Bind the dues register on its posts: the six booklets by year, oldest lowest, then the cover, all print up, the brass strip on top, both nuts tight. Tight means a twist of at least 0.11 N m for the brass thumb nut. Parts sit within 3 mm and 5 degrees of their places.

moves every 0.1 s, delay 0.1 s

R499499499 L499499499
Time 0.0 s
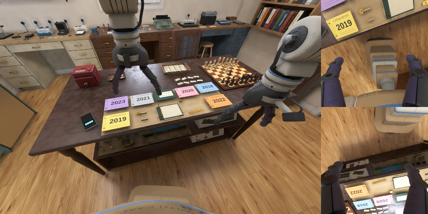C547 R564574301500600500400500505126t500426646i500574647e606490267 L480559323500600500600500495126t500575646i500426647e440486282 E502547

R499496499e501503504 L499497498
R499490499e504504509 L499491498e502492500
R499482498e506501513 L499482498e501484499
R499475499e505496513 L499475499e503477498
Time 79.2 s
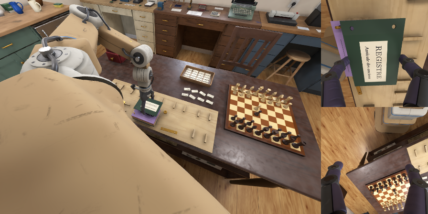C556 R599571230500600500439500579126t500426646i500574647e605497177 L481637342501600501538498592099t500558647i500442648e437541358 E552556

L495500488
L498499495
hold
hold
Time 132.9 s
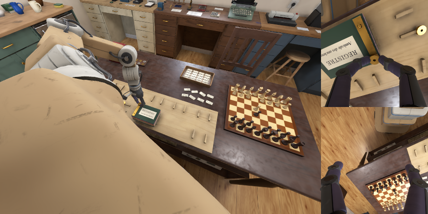C556 R601571233500600500439500579126t500426646i500574647e609496180 L469640353499600500434499575014t500516646i500485646e423544352 E552556

L499498498500562500500
L499498498501561500500
L499498498501561500500
L499498498500562500500
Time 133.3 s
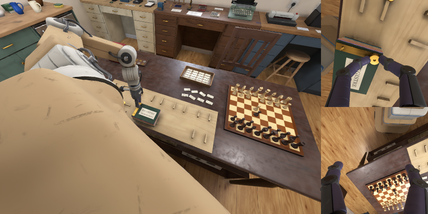C556 R601571233500600500439500579126t500426646i500574647e608496180 L469640353500600501524499597014t500516646i500485646e422544352 E552556

L499498498500562500500
L499498498500563500500
L499498498500559500500
L499499499500547500500
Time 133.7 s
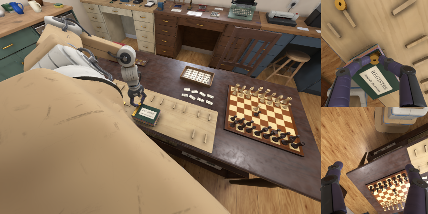C556 R601571233500600500439500579126t500426646i500574647e608496180 L469640353501600501589499545014t500516646i500485646e422543352 E552556

L499500499500533500500
L499500498500524500500
L499500498500522500500
L499500499500519500500
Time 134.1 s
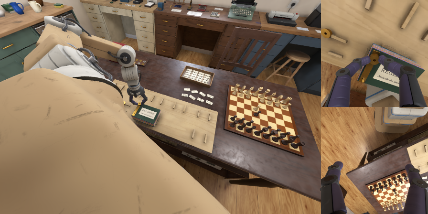C556 R598572232500600500438500579126t500426646i500574647e605498179 L466642352501600500600499501014t500516646i500485646e419545351 E552556

L499500499500516500500
L499500498500510500500
hold
hold
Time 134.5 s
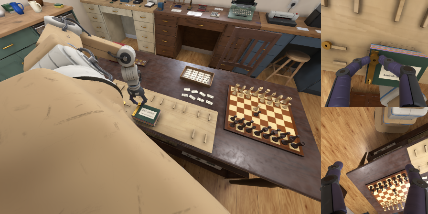C556 R598572232500600500438500579126t500426646i500574647e605498179 L466642352501600500598499482014t500516646i500485646e419544351 E552556

L499500499500509500500
L499500499500517500500
L499500499500522500500
L499500499500522500500
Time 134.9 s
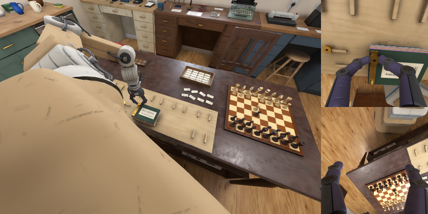C556 R598572232500600500438500579126t500426646i500574647e605498179 L466642352501600500594499467014t500516646i500485646e419544351 E552556

L499500499500519500500
L499500499500516500500
L499500499501510500500
L498500497
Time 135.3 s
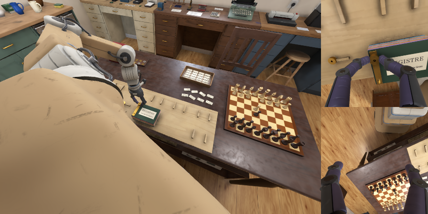C556 R598572232500600500438500579126t500426646i500574647e605498179 L466642353502600500585498447014t500516646i500485646e419544351 E552556

L497499496500501501500
hold
hold
Lt500484493i500523489
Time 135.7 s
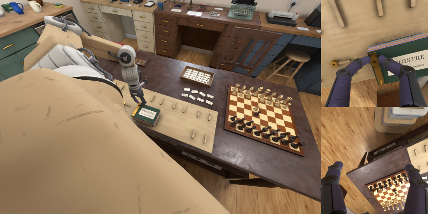C556 R601571233500600500439500579126t500426646i500574647e608496180 L469640353501600500582499443014t500515646i500485646e422543352 E552556

Lt500494498i500508497
Lt500501500i500499500
Lt500503500i500497500
Lt500504500i500496500
Lt500507500i500493500
Lt500507500
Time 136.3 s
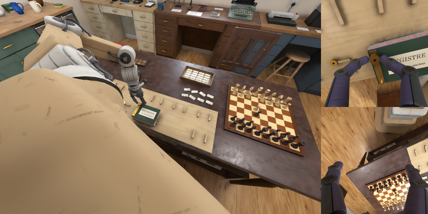C556 R598572232500600500438500579126t500426646i500574647e605497179 L465642352501600500582499443025t500521646i500480647e419545351 E552556

Lt500503500i500496500
L500497499i500499500
L500490499
L499484499500499500500
